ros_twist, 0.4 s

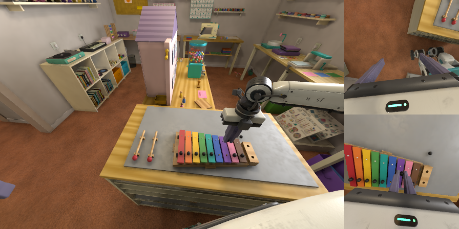R 373 -336 97, 0 -1 -100, -34 -94 0, 14. L 293 372 259, 0 0 -100, 0 -100 0, 128. Base. Head -14 44. Camera 149 -20 536, 70 -17 -69, -24 -97 0

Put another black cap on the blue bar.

right_twist: {linear: {x: -0.090, y: 0.126, z: -0.024}, angular: {x: 0.00, y: 0.00, z: 0.00}}
right_gripper: {position: 0.000}
left_twist: {linear: {x: 0.000, y: 0.000, z: 0.000}, angular: {x: 0.00, y: 0.00, z: 0.00}}
left_gripper: {position: 0.128}
cmd_vel: {linear: {x: 0.000, y: 0.000}, angular: {z: 0.000}}
head: {pan: 0.00, tilt: 0.00}
